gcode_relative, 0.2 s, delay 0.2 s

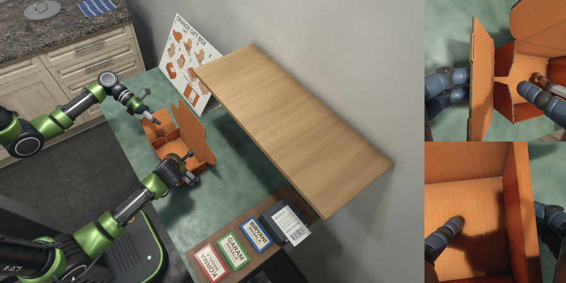R 512 -77 22, 44 -5 -90, 0 -100 6, 81, tips 0 -50 145, 12 48 147, -12 48 147. L 504 158 106, 46 -41 -79, -3 -89 45, 44, tips 0 32 129, 12 -26 130, -12 -31 130. Base. Camera 349 -474 925, 30 44 -85, 83 -55 1

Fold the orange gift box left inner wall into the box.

T1 G91 G1 X0.0 Y0.0 Z0.0 A0.0 B0.0 C0.0 S86.8
T2 G91 G1 X0.0 Y0.0 Z0.0 A0.0 B0.0 C0.0 S46.0
T2 M100 (index) 0.0 -2.2 1.1
